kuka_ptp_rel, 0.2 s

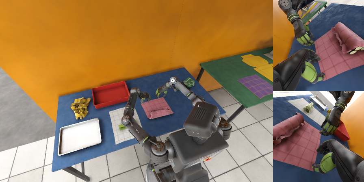R joints 67 16 -46 50 82 -83 -61, 607 -95 852, 0 1 -100, 12 99 1, 45, tips 15 17 124, 21 77 125, 4 77 125, -12 78 122, -27 80 109. L joints 74 23 -69 57 100 -70 -56, 595 86 852, 1 0 -100, -14 99 -1, 46, tips 15 -17 124, 21 -77 125, 4 -77 125, -12 -78 121, -28 -79 109. Torso joints 354. Base. Camera -146 403 1909, 64 -19 -74, -31 -95 -2

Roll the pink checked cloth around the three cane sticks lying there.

R: PTP_REL {A1 -0.84, A2 -0.04, A3 -0.03, A4 0.01, A5 -0.23, A6 0.65, A7 -0.42}
R: GRIP(45.9)
L: PTP_REL {A1 -0.61, A2 -0.67, A3 0.06, A4 -1.31, A5 -0.19, A6 0.41, A7 -1.02}
L: GRIP(46.3)
